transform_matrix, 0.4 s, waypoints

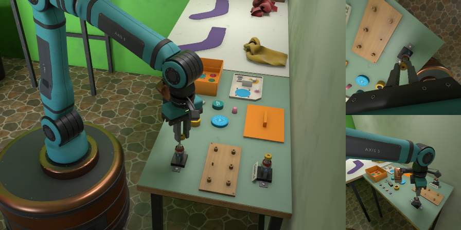R 613 -294 105, 0 0 -100, -72 -69 0, 19. Camera 733 -1123 804, -14 79 -60, 98 18 0
matrix: 0.690 -0.724 0.004 0.613 -0.724 -0.690 0.001 -0.294 0.002 -0.004 -1.000 0.105; gripper: 0.019

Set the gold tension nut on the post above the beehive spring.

matrix: 0.737 -0.676 -0.002 0.608 -0.676 -0.737 -0.002 -0.297 0.000 0.003 -1.000 0.100; gripper: 0.016
